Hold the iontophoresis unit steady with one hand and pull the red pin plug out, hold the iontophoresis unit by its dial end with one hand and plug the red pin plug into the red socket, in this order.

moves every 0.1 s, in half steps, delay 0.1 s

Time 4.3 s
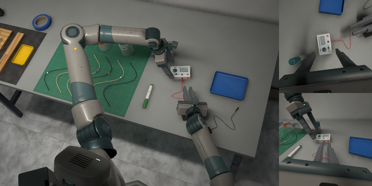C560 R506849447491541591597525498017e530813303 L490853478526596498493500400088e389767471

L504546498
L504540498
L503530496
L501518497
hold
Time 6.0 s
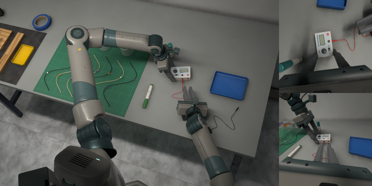C560 R506849447491541591597525498017e530813303 L491862476526597499495500400065e392772473

L505498449
L503498459500496500500
L503498474
hold
L499498494
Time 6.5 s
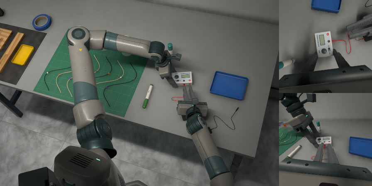C560 R506849447491541591597525498017e530813303 L492862468526597500498501400065e393774473

hold
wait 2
R497504504
R497512512
R493524523499500503500
R489532529
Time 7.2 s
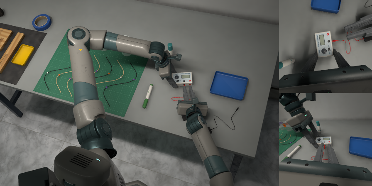C560 R506850448491541591597525498017e530813304 L492862468526597500498500400065e393774473

R487538533 L499498498
R487538533500500500500
R487532528
R491526524
R492518517
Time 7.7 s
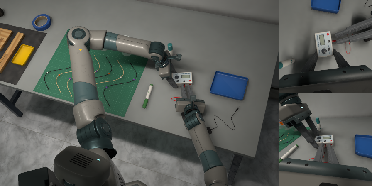C560 R504858455491541591596526498017e524816310 L492862468526597500498500400065e393774473

R493512510
hold
hold
hold
R499498498500500500483
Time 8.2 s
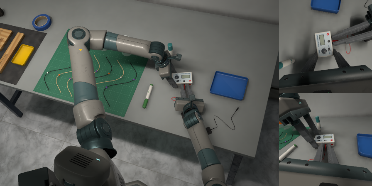C560 R503860457491541591596526498017e522817313 L492862468526597500498500400065e393774473

hold
hold
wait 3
R497496495
R498496490e503498496
R497496484e507500490
